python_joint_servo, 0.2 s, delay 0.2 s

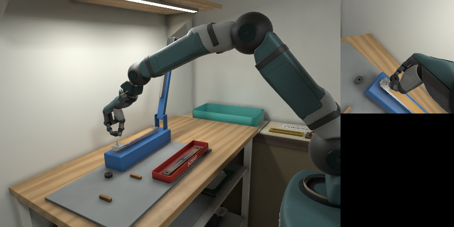R joints -3 31 82 30 0, 718 55 149, 0 0 -100, 100 6 0, 11, tips 15 29 124, 16 64 125, 6 45 62. Torso joints 486. Base. Camera 100 649 435, 52 -81 -26, -85 -53 -4
arm.servo_j([-0.060, 0.539, 1.435, 0.524, 0.000])
arm.gripper.move(0.011)
arm.move_thumb(0.015, 0.029, 0.124)
arm.move_index(0.016, 0.064, 0.125)
arm.move_middle(0.006, 0.045, 0.062)
torso.move(0.486)
base.move(0.000, 0.000, 0.000)

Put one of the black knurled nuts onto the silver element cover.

arm.servo_j([-0.061, 0.549, 1.462, 0.486, 0.001])
arm.gripper.move(0.000)
arm.move_thumb(0.016, 0.042, 0.120)
arm.move_index(0.017, 0.050, 0.121)
arm.move_middle(0.006, 0.045, 0.063)
